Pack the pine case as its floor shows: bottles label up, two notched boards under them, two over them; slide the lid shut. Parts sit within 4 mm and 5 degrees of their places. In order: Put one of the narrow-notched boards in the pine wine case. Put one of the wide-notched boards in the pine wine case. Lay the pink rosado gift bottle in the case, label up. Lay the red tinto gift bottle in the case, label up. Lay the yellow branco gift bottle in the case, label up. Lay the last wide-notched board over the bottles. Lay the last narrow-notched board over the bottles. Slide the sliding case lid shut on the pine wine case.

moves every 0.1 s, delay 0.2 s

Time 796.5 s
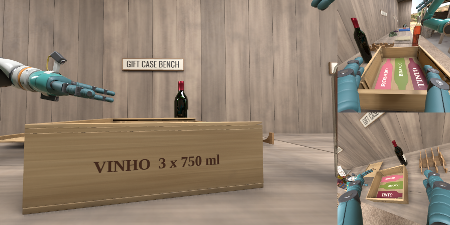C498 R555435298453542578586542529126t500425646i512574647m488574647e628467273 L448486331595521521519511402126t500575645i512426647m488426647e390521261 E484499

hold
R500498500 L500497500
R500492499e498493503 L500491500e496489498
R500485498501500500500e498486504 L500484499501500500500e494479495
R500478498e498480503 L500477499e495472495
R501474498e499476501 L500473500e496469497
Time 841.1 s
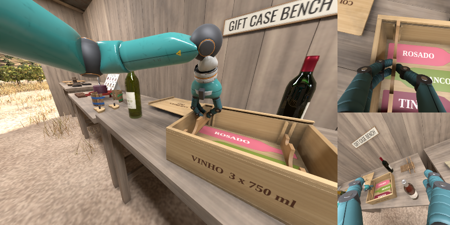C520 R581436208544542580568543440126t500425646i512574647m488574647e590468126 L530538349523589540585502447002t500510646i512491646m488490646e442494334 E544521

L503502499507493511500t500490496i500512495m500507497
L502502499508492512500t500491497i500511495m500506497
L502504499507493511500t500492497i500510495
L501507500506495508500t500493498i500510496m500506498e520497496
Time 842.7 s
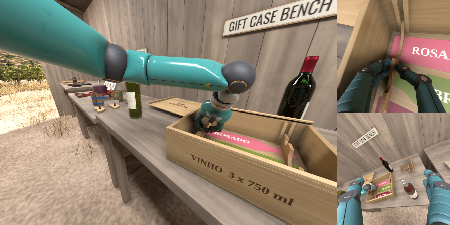C520 R581436208544542580568543440126t500425646i512574647m488574647e590468126 L531553350496583555588529462004t500510646i512490647m488489647e460497330 E544521

hold
E499500
E484500
E456500
E421500
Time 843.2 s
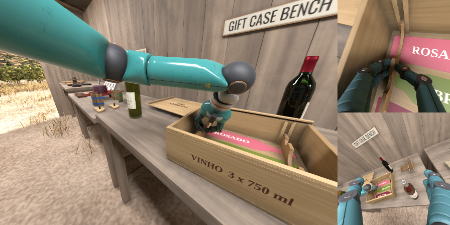C520 R582436208543542580568543441126t500425646i512574647m488574647e591468126 L530553350496583555588529462004t500510646i512490647m488489647e459497330 E544521

E390500
E369500
E362500
E368500
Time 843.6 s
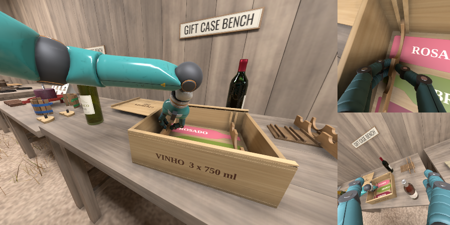C520 R583436238514542590584543467126t500425646i512574647m488574647e620468165 L487553355478583551595529494004t500510646i512490647m488489647e427497312 E524521

E388500
E419500
hold
hold
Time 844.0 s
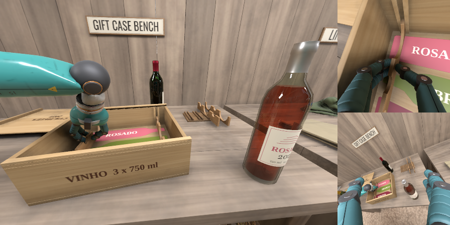C520 R565436283465542584589543516126t500425646i512574647m488574647e635468239 L422553332454583531585529545004t500510646i512490647m488489647e393497264 E493521

hold
hold
hold
hold
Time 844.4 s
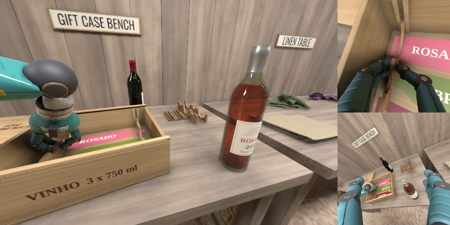C520 R559436290456542579587543526126t500425646i512574647m488574647e633468254 L411553323451583526579529554004t500511646i512490647m488489647e390497253 E486521

hold
L500500500500500500500
hold
hold
hold
L500500500
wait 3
R500502501497502503500t500503500i500497500m500497500 Lt500495498i500507497m500505498
R500505503494504506500t500512500i500489500m500489500 Lt500498499i500503499m500502499
R500509505489506510500t500506502i500497501m500497501 Lt500501500i500499500m500499500
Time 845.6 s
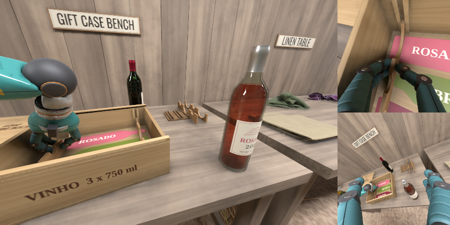C520 R559436290456542579587543526126t500425646i512574647m488574647e633468254 L411553323451583526579529554004t500511646i512490647m488489647e390497252 E486521

R501511506485508514500t500514504i500490503m500490503 Lt500502500i500498500m500498500
R501513506482510517500t500501499i500497499m500497499 L500502500t500503500i500497500m500497500
R501514507481511518500t500499498i500499499m500499499 L501503499t500504500i500496500m500496500
R500515507481511518500t500497497i500501498m500501498 Lt500505500i500495500m500496500
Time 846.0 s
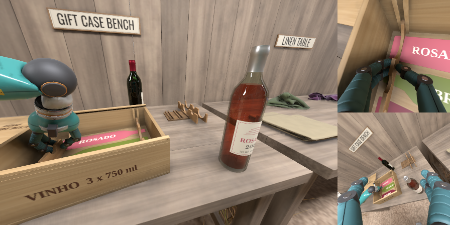C520 R559439292456547576581558511114t500435648i512567648m488567648e633469254 L411553323451583526579529554007t500513646i512489648m488487647e390497252 E486521

R500517507481511518500t500501500i500500499m500500499 L501500499m500498500
R501522507482511518500t500516502i500487502m500487502 L502496499t500502499i500498499
R501527507482511518500t500501500i500499500m500499500 L504492498
R501532507481511518500t500507500i500495501m500495501 L509485496
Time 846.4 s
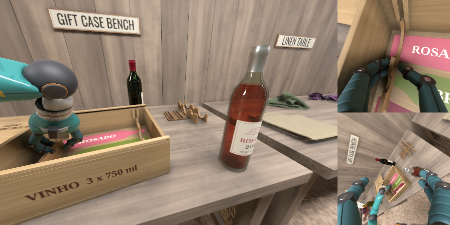C520 R559446295454556569561576479110t500436646i512563647m488563647e633472253 L412553323451583526579529554017t500518646i512484647m488483647e390497252 E486521

R501534507481511518500t500493498i500505498m500505498 L513479493e500482507
R501534507481511518500 L515471492e500475509
R501534507481511517500i500504499m500504499 L515464491e500469508
R501534507481511517500 L507459489499501499500e494462502
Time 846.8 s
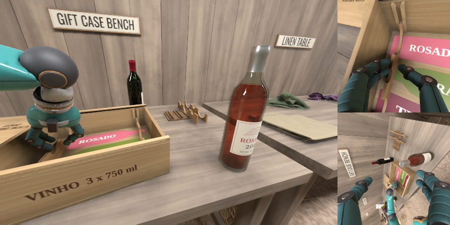C520 R559460298448560560533579449098t500443647i512558648m488558648e633485253 L416547321451583527579529554018t500518645i512484647m488483647e390493254 E486521

R501535506481511518500 L495457487500502497500e484460492
R501538506482511517500 L478461482500505495500e470467473
R500541506482511517500 L462463477500507493500
R500544505483510517500 L452464474501509491500
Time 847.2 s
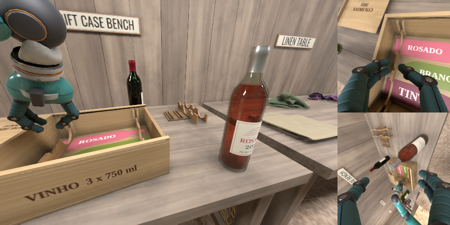C520 R560475301440561551502565424108t500437646i512562647m488562647e631501248 L418530316453584528581527552018t500518645i512483647m488483647e386477254 E486521

R501548506483510516500 L449468472501510490500t500499500
R501549506483510516500 L448467472502510491500
R501550506483510516500 L447466472502510491500
R501548505484510515500 L449468473501509491500
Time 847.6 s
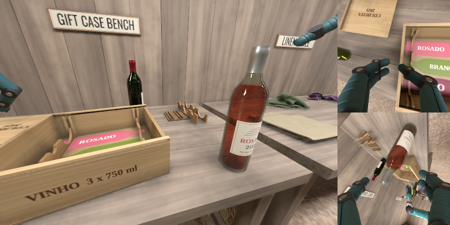C520 R560495303432558545475540412108t500437646i512562647m488562647e626519237 L400515305468588534590516541018t500518645i512483647m488483647e369466229 E486521

R501544505485509514500 L452470476501508492500
R501533504488507510500 L464478482501507494500
R500521503492504506500 L477485488501505496500
R500510502496502503500 L489493495
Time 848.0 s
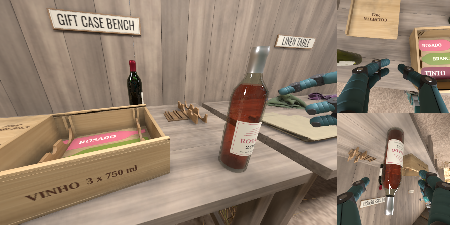C520 R560515306425551542456510411108t500437646i512562647m488562647e617533224 L378501294485591540596504528017t500517645i512483647m488483647e363454200 E486521

hold
hold
hold
R496503503t500505500i500496500m500496500
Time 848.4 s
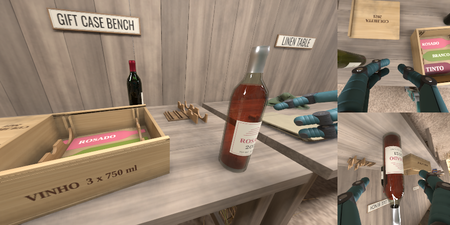C520 R560521307424550541452500412108t500437646i512562647m488562647e615535222 L372497291490591541597500524017t500517645i512483647m488483647e364451194 E486521

R490508506t500506500i500495500m500495500
R484513509i500495500m500495500
R479516512500500499500i500495500m500495500
R477516513i500495500m500495500e487510512
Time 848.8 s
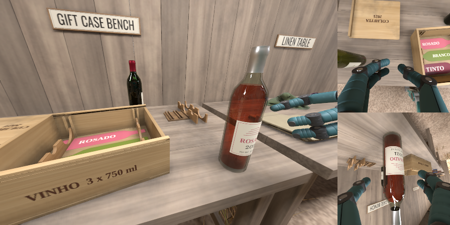C520 R558523308424550541452500412101t500441645i512559647m488559647e614536223 L372497291490591541597500524017t500517645i512483647m488483647e364451194 E486521

R478514512t500501500
R481512510t500503500
R484510508t500502500i500497500m500497500
R489508506t500511501i500490501m500490501
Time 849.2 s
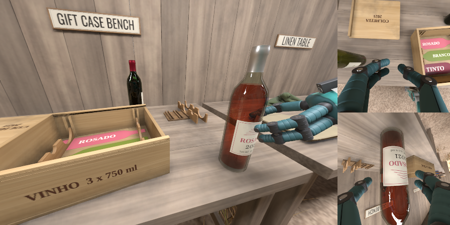C520 R549529313424551541452500412094t500443646i512554647m488554647e609540227 L372497291490591541597500524017t500517645i512483647m488483647e364451194 E486521

R493505504t500502500i500498500m500498500
Rt500499500i500503500m500503500
hold
hold
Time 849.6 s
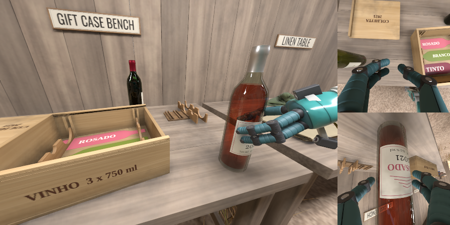C520 R544533316424551541452500412081t500450646i512548647m488548647e606541230 L372496291490591541597500524017t500517645i512483647m488483647e364451194 E486521

hold
Rt500505500i500496500m500496500
Rt500506500
Ri500496500m500496500
Ri500495500m500495500
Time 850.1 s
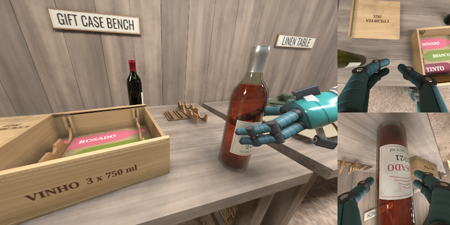C520 R543533316424551541452501412085t500449646i512551647m488551647e606541230 L372496291490591541597500524017t500517645i512483647m488483647e364451194 E486521

hold
Rt500501500i500495500m500495500
Rt500502500i500495500m500495500
Rt500502500i500495500m500495500
Rt500503500i500495500m500495500
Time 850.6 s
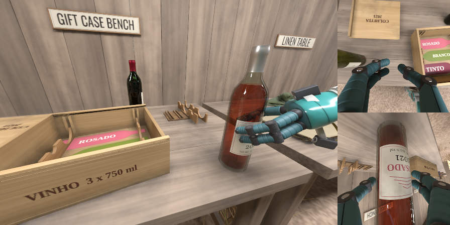C520 R544533316424551541452501412076t500452646i512545647m488545647e606541230 L372496291490591541597500524017t500517645i512483647m488483647e364451194 E486521

Rt500504500i500500499m500500499
R500500501t500511499i500492499m500492499
Rt500524496i500482497m500482497
Rt500533492i500473495m500473495
hold
R499500500t500534491i500471494m500471494
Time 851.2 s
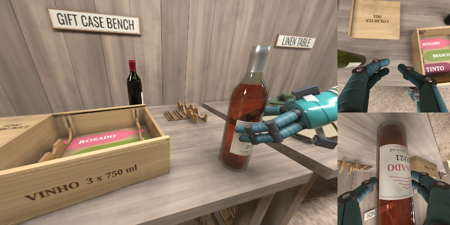C520 R543533316424551541452501412069t500456645i512542646m488542646e606541230 L372496291490591541597500524017t500517645i512483647m488483647e364451194 E486521

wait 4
R500499500
R500498500
hold
R500497500
hold
R500496500
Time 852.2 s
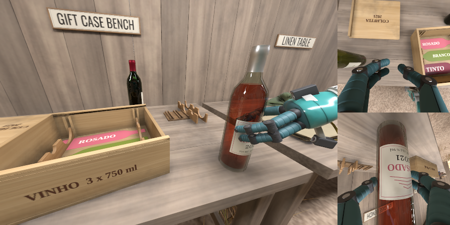C520 R543533316424551541452500412067t500457645i512541646m488541646e606541230 L372496291490591541597500524017t500517645i512483647m488483647e364451194 E486521

hold
R500495500
R500492499
R500489499
R500483499
R500477500
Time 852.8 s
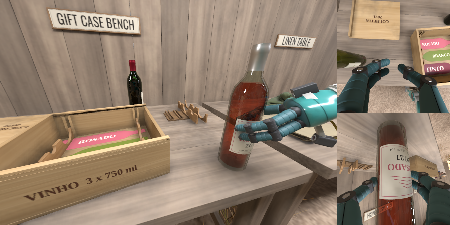C520 R543532316424551541452500412067t500457645i512541646m488541646e606541231 L372496291490591541597500524017t500517645i512483647m488483647e364451193 E486521

R499471500503498499500
R495472500505496498500
R490479502509494497500
R486487503511491496500
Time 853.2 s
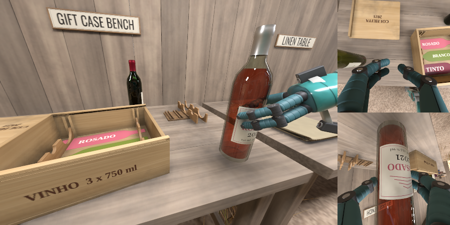C520 R543523316424550541453502412067t500457645i512541646m488541646e608538236 L372496291490591541597500524017t500517645i512483647m488483647e364451194 E486521

R484490503513490495500
R483492503514489495500
R483492503515489495500
R483492504514489494500e492500516
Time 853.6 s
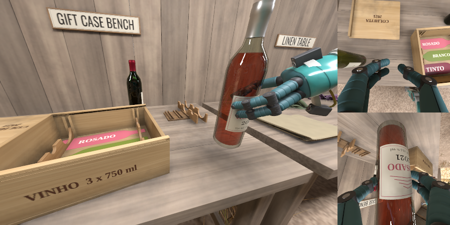C520 R537517318422549540465519408067t500457645i512541646m488541646e608536243 L372496291490591541597500524017t500517645i512483647m488483647e364451194 E486521

R483492504514489494500e492499516
R483492504514489495500e495497515
R483493503514490495500
R483493503514490494500
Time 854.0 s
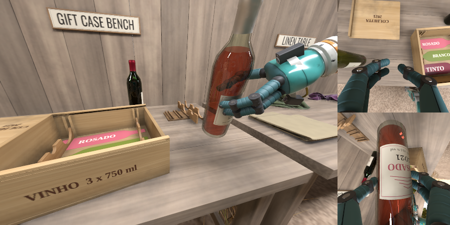C520 R529515320420548537483541410067t500457645i512542646m488541646e605535249 L372496291490591541597500524017t500517645i512483647m488483647e364451194 E486521

R483491503514489494500
R483491503514489495500
R484492503514489495500
R484492504514489494500 L500500499
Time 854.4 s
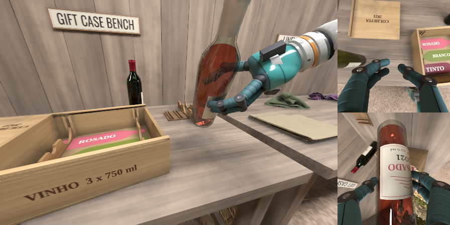C520 R521512321419548534502560420067t500458645i512542646m488542646e603533256 L372496291490591541597500524017t500517645i512483647m488483647e364451194 E486521

R483491504514490494500
R483492503514490495500
R483493503514489495500t500532493i500469494m500469494
R483494503514489495500
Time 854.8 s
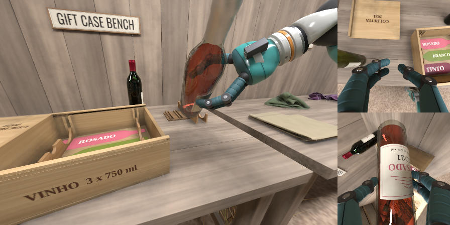C520 R513510323418548530520574436067t500458645i512542646m488542646e600530264 L372496291490591541597500524017t500517645i512483647m488483647e364451193 E486521

R483495504514489495500
R484496503514489495500
R484496503514489494500
R485497503513490495500
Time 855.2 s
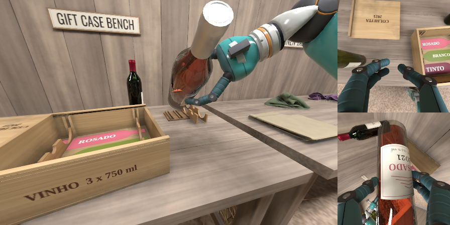C520 R506508325417549527535583457067t500459645i512543647m488543647e597527270 L372496291490591541597500524017t500517645i512483647m488483647e364451193 E486521

R491497502508494497500
R497498500
R501497499
hold
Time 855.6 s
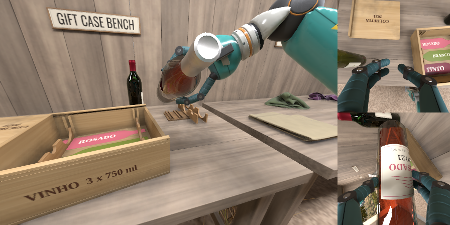C520 R499508326417551524546586477067t500459645i512543647m488543647e594524275 L372496291490591541597500524017t500517645i512483647m488483647e364451193 E486521

hold
hold
R493497501506496498500
R486497503512491495500
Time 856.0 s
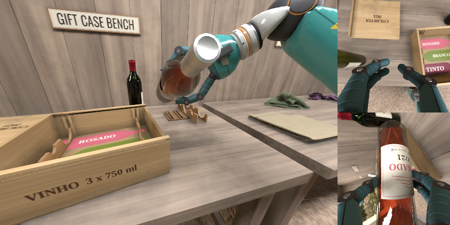C520 R499508326417551524546586477067t500459645i512543647m488543647e594524275 L372496291490591541597500524017t500517645i512483647m488483647e364451193 E486521

R482497503514489494500
R483497503514489495500
R483496503514489495500
R484496504514489494500
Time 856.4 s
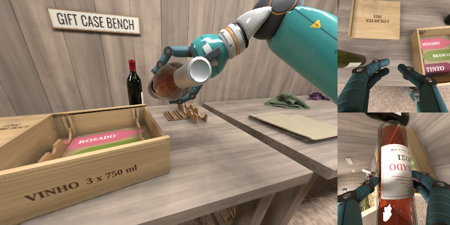C520 R493508328418553522554584498067t500459645i512543647m488543647e591522279 L372496291490591541597500524017t500517645i512483647m488483647e364451193 E486521

R484497504514489494500
R484497503514489495500
R483496503514489495500
R483496503514489495500e485493510
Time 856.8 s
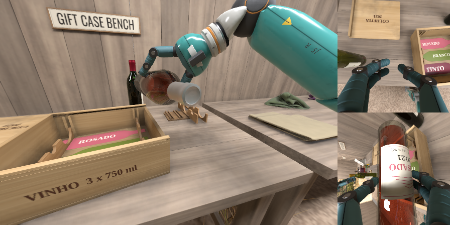C520 R486508330420556520560577524067t500459645i512543647m488543647e586518284 L372496291490591541597500524017t500517645i512483647m488483647e364451193 E486521

R483497503514489495500
R484497503514490494500
R484496503515490494500
R484496503514489495500
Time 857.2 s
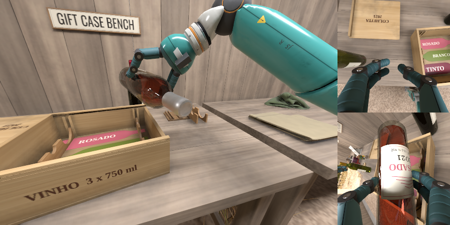C520 R478508331421559518559564549067t500459645i512543647m488543647e580515289 L372496291490591541597500524017t500517645i512483647m488483647e364451193 E486521

R483497503514489495500
R484496503514489495500
R484496503514489495500
R484496503514490495500
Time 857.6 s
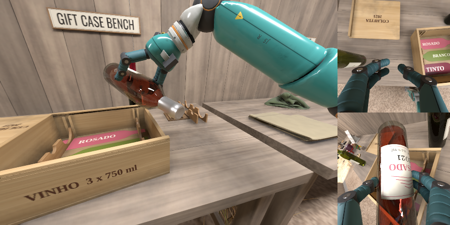C520 R470508333424562519554546570067t500459645i512543647m488543647e574510293 L372496291490591541597500524017t500517645i512483647m488483647e364451193 E486521

R484498503514490494500
R484499503513490494500
R484501503513490495500
R485502502513490496500
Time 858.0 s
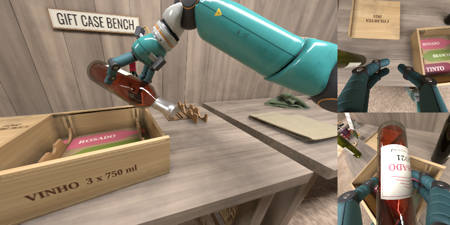C520 R463508335426565520545525586067t500458645i512543647m488542647e568505296 L372496291490591541597500524017t500517645i512483647m488483647e364451194 E486521

R485502502513490496500
R486502503513491495500
R486502503513491495500
R485502502512490495500
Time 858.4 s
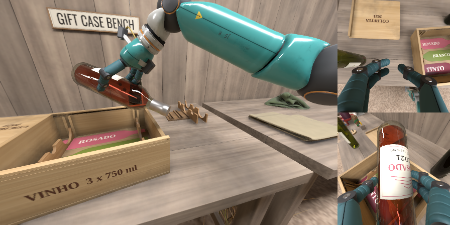C520 R455511337428566521532504595067t500457645i512542647m488542647e562502298 L372496291490591541597500524017t500517645i512483647m488483647e364451193 E486521

R485501502512490495500
R485502503513491495500
R485502503513491495500
R485502502512490495500
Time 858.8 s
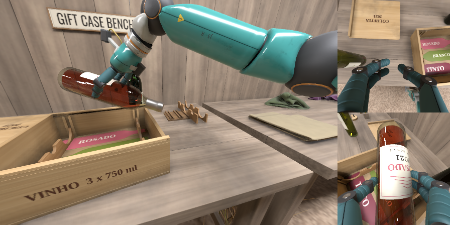C520 R449513338430568524517484597067t500457646i512541647m488541647e556499299 L372496291490591541597500524017t500517645i512483647m488483647e364451193 E486521

R485502502512490496500
R485502502513490496500t500535491i500471493m500471493
R486502503513490495500
R485502502513490495500
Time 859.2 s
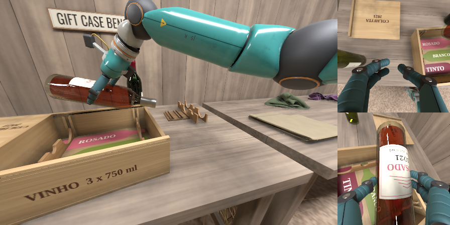C520 R442516340432569526501465594067t500456646i512540647m488540647e550496300 L372496291490591541597500524017t500517645i512483647m488483647e364451193 E486521

R485502503513491495500
R485502502512491495500
R486501502512491496500
R487502502511491496500
